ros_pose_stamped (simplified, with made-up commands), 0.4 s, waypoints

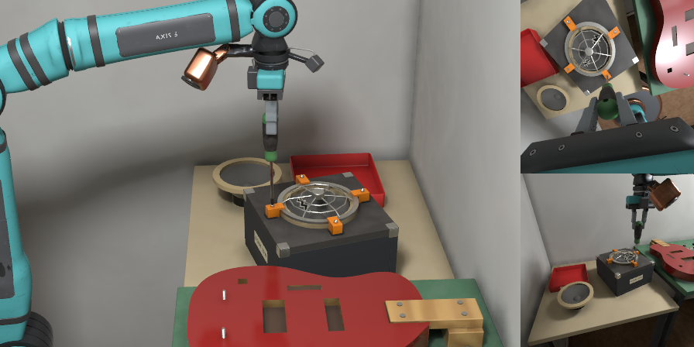R 555 -233 1107, 0 0 -100, -66 -76 0, 31. Base. Camera -357 -1456 1814, 52 72 -47, 81 -59 -2
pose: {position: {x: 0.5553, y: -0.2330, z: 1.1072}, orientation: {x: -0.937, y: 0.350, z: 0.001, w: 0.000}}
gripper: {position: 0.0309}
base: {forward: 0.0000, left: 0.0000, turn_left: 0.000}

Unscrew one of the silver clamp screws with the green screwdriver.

pose: {position: {x: 0.5544, y: -0.2333, z: 1.1105}, orientation: {x: -0.686, y: 0.728, z: 0.001, w: 0.001}}
gripper: {position: 0.0001}
base: {forward: 0.0001, left: 0.0001, turn_left: 0.000}
